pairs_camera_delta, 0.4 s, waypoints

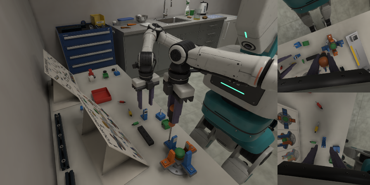R 36 64 823, 1 82 57, 88 -28 38, 52. L 132 95 598, 2 82 57, 28 54 -79, 30. Base. Camera 636, -2 -82 -57

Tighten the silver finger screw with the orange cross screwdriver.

R: position x=+0 y=+0 z=+0 | L: position x=-1 y=+4 z=+1 rotation rx=+1.3 ry=+43.9 rz=+30.8 grip=-30 | base forward=+0 left=+0 turn_left=+0.0
